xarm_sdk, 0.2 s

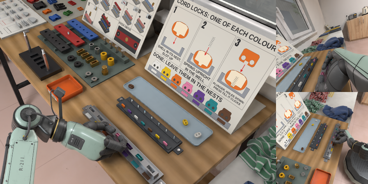R 577 54 38, 78 -29 -55, -34 -94 0, 11, tips 22 34 128, 24 76 131, 8 52 84, -13 49 74. Base. Camera 162 -255 713, 62 36 -70, 49 -87 -1
arm.set_servo_cartesian([577.2, 53.9, 37.5, -179.9, -56.3, -20.2])
arm.set_gripper_position(79)
arm.move_thumb(22.0, 34.2, 128.3)
arm.move_index(23.6, 75.7, 130.5)
arm.move_middle(8.3, 52.2, 83.6)
arm.move_ring(-13.1, 49.3, 74.5)
base.move(0.0, 0.0, 0.0)

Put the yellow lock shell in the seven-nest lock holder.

arm.set_servo_cartesian([590.0, 42.1, 53.3, -180.3, -52.1, -15.4])
arm.set_gripper_position(88)
arm.move_thumb(22.1, 33.1, 128.3)
arm.move_index(22.9, 78.2, 130.5)
arm.move_middle(8.3, 52.2, 87.6)
arm.move_ring(-13.1, 48.3, 78.5)
base.move(-0.1, 0.0, 0.0)
